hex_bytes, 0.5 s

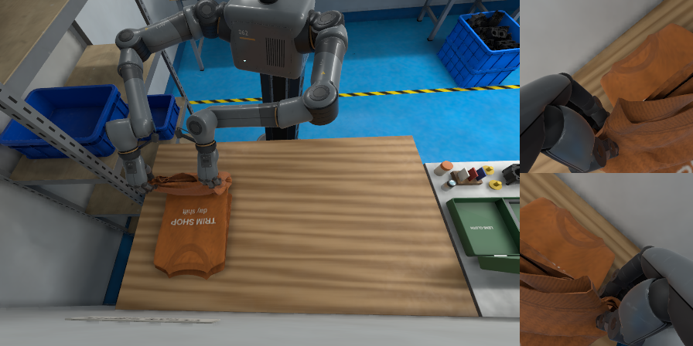R -454 744 382, -1 99 14, 2 14 -99, 2, tips 14 40 122, 24 57 124, 6 59 125, -13 51 121. L -236 741 391, 0 99 13, -1 -13 99, 3, tips 15 -38 123, 24 -58 125, 6 -58 125, -13 -53 122. Base. Camera 957, -7 87 48, 100 8 0

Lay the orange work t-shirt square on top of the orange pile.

7FE9679068108097E6FFF8008008008008008008008008008008008007FE69B8FA7E77EA7FDFFF800800800800800800800800800800800800800800800
